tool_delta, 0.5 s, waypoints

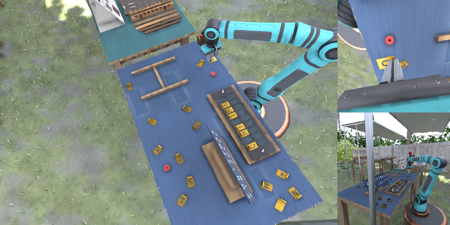R 154 966 902, -1 100 2, -90 0 -43, 3. Base. Camera 1918, -9 87 49, 99 10 0

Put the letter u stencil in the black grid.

R703517494500502504497 B500500500
